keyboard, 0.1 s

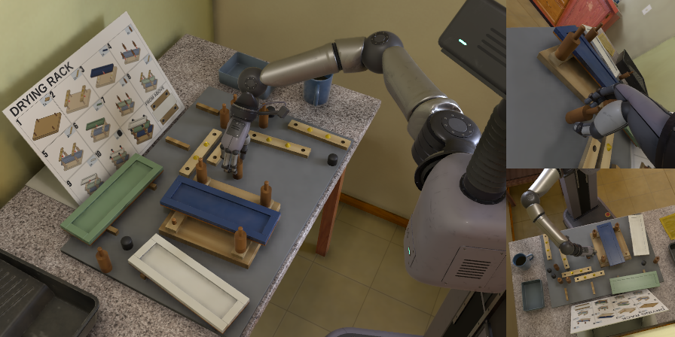R -25 994 886, 0 100 0, -48 0 -88, 37, tips 12 15 104, 20 64 106, 5 64 105, -8 34 55. Base. Camera 1055, 1 75 66, 100 -1 0

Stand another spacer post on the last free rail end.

-
